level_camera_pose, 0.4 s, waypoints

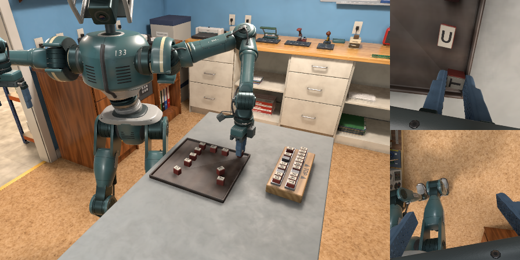R -660 413 916, 0 100 0, -100 0 9, 110. L 169 598 878, 0 100 1, 53 -1 85, 23. Base. Camera 1488, 0 50 87, 100 1 0
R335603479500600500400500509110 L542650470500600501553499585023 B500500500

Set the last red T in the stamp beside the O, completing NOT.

L542643469500600501553499585014
